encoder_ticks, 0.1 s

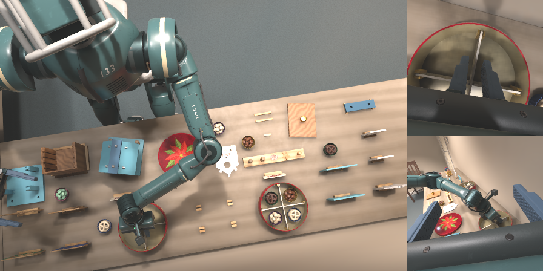R joints 29 54 -8 113 -55 58 -46, 448 -177 371, 27 96 -9, 96 -27 1, 110. L joints 66 20 -84 81 -141 73 73, 584 70 44, 50 4 -87, 10 -100 1, 20. Torso joints 408. Base. Camera 465 300 1182, -20 1 -98, 6 100 0
2375,2663,1957,3331,1423,2709,1522,110,2798,2272,1087,2974,449,2878,2881,20,408,0,0,2048

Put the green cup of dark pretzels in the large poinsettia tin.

2375,2663,1957,3332,1422,2708,1522,110,2821,2289,1102,3010,469,2915,2881,60,408,0,0,2048
